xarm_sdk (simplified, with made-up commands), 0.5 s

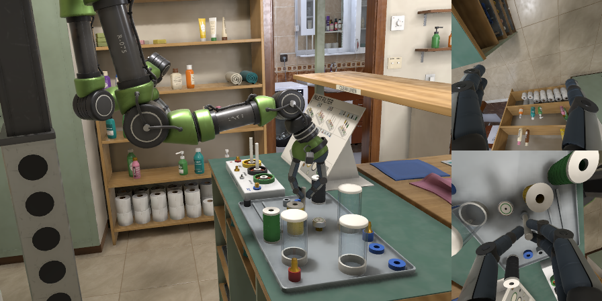R 502 -338 959, -10 6 -99, -83 54 12, 2, tips 0 -12 146, 12 8 147, -12 6 147. L 344 461 1051, 17 10 -98, -78 62 -7, 126, tips 0 75 145, 12 -74 147, -12 -74 147. Base. Camera -96 -1131 1345, 42 87 -26, 90 -44 -5
right.set_servo_cartesian([502.3, -338.3, 959.1, 173.2, -0.1, -122.9])
right.set_gripper_position(14)
right.move_thumb(0.0, -12.3, 145.9)
right.move_index(11.5, 7.6, 147.0)
right.move_middle(-11.5, 6.2, 147.2)
left.set_servo_cartesian([344.2, 461.1, 1051.3, -176.0, 10.5, -127.5])
left.set_gripper_position(850)
left.move_thumb(0.0, 75.2, 145.4)
left.move_index(11.5, -74.1, 146.5)
left.move_middle(-11.5, -74.1, 146.5)
base.move(0.0, 0.0, 0.0)

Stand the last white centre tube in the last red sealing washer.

right.set_servo_cartesian([503.3, -336.2, 980.2, 173.1, -0.1, -122.9])
right.set_gripper_position(0)
right.move_thumb(0.0, -4.9, 144.0)
right.move_index(11.5, 6.1, 145.1)
right.move_middle(-11.5, 3.7, 145.3)
left.set_servo_cartesian([344.3, 460.8, 1051.4, -176.0, 10.5, -127.5])
